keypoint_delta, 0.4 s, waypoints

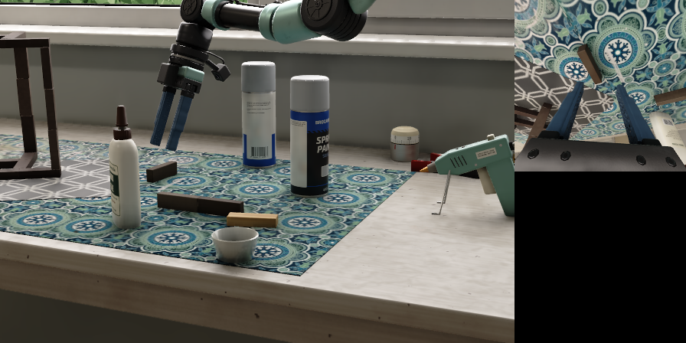R -171 317 1512, -29 93 -21, 55 -2 -83, 51. Camera 389, 0 24 97, 100 1 0

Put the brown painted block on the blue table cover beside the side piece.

R496505508499500500501501501
